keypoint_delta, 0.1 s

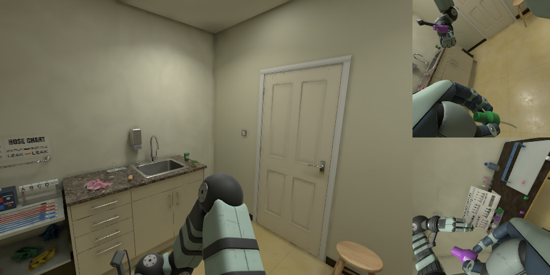R -177 380 171, 16 -32 -93, -69 64 -34, 8, tips 14 24 104, 13 51 106, 5 38 53, -8 36 47. L -268 460 -62, 0 100 0, -18 0 -98, 14, tips 13 -24 104, 20 -51 105, 5 -50 105, -8 -36 47. Base. Head -70 10. Camera 891, 0 17 98, 100 0 0

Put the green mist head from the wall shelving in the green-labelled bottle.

R500500499494504498505495503t502516495i502485495m500500500r500500500 L464533452503501513496501485t501486496i498507498m500506497r500501501 B500500500 E501500
